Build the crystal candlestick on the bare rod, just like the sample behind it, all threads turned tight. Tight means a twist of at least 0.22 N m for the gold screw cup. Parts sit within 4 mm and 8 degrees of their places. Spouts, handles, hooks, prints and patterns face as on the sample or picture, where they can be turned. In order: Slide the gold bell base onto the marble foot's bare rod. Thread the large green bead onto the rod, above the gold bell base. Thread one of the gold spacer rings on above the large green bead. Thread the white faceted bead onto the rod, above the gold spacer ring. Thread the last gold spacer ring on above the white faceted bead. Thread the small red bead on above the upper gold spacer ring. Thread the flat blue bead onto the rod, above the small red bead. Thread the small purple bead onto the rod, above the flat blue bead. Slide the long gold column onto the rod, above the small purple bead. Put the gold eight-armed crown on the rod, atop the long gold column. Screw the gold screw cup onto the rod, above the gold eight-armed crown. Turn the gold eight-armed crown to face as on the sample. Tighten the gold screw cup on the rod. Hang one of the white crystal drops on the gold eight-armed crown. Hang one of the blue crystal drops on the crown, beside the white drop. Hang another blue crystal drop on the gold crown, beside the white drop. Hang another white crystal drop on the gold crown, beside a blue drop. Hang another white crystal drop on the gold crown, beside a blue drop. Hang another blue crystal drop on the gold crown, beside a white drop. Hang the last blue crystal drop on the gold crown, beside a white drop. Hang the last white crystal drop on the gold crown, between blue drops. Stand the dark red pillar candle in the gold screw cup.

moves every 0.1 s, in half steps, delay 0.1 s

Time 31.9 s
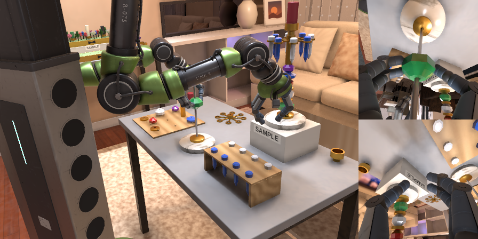C522 R564587456504594534401500512031t500476646i512524647m488524647e460549426 L511594507529591470565504576047t500532633i512468634m488469633e400552490

L498618499
L498592499
L498568499
L498548499
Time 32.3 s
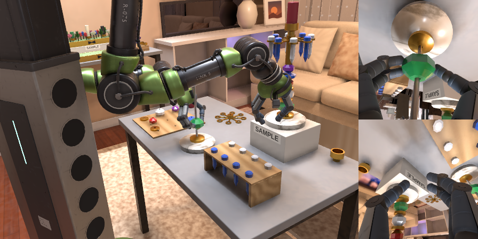C522 R564587456504594534401500512031t500476646i512524647m488524647e460549426 L511613507529591470565504576047t500532633i512469634m488469633e400552490

L498532499t500493498i500505498m500506498
L498520499t500498500i500502500m500502500
Lt500501501i500499501m500499501
L498506499t500502503i500498503m500498503
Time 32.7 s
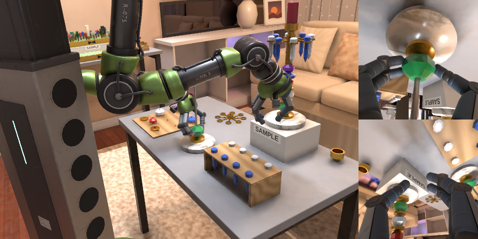C522 R564587456504594534401500512031t500476646i512524647m488524647e460549426 L511619507529591470565504576047t500533633i512468634m488468633e401552491

Lt500503505i500497505m500497505
Lt500503506i500498506m500497506
Li500498504
Lt500502502i500498502m500497503
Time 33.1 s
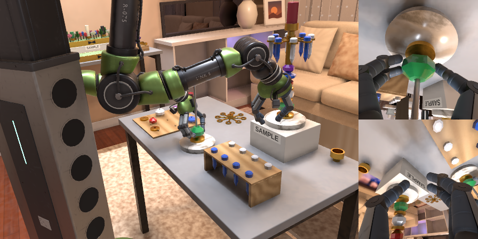C522 R564587456504594534401500512031t500476646i512524647m488524647e460549426 L511620507529591470565504576055t500536638i512465639m488465638e401552491

Lt500502500i500497500
Lt500503500
Li500498500m500498500
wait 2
L476492518
L450480538t500496494i500504494m500504494
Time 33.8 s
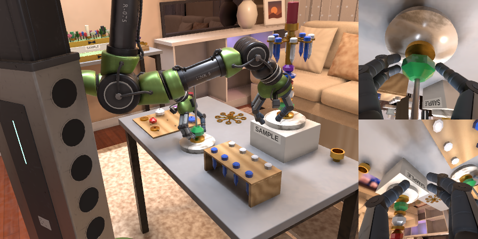C522 R564587456504594534401500512031t500476646i512524647m488524647e460549426 L511620507529591471565504576062t500540640i512461640m488461641e401552491

L420470563501494498500t500491491i500508492m500509492
L401462577501486498500t500496500i500502500m500503500
L390462587504478498500t500499497i500501497m500501497
L386466594504472498500t500498496i500503496m500502496
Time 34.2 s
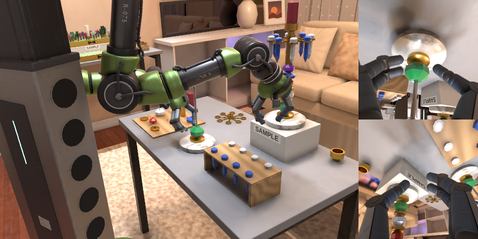C522 R564587456504594534401500512031t500476646i512524647m488524647e460549426 L501616515530591472563503578049t500534634i512467635m488467635e392552489

L389476600505468499500t500498494i500503494m500502494
L393490607505466499500t500497496i500503497m500503496
L400506614506464497500t500499500i500499500m500500499
L406520619506464497500t500493497i500505498m500505498
